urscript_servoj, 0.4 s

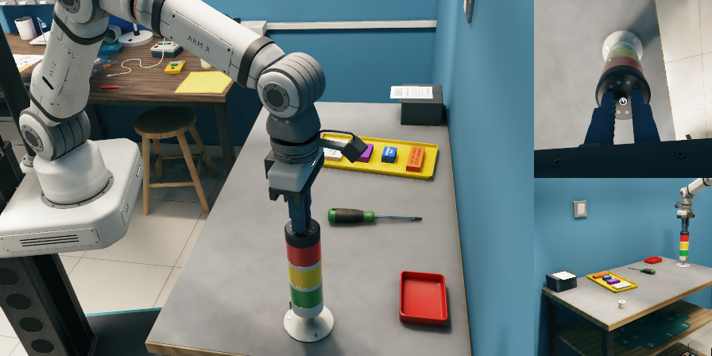R joints 37 34 77 0 68 167, 553 -369 240, 0 -1 -100, -41 -91 1, 15. Torso joints 485. Camera 527 -986 748, -3 82 -57, 100 -3 -9
servoj([0.6412, 0.5997, 1.3473, -0.0049, 1.1888, 2.9213])
rq_move(220)
set_torso([0.485])

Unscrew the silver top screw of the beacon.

servoj([0.6410, 0.6004, 1.3471, -0.0050, 1.1887, 2.9232])
rq_move(255)
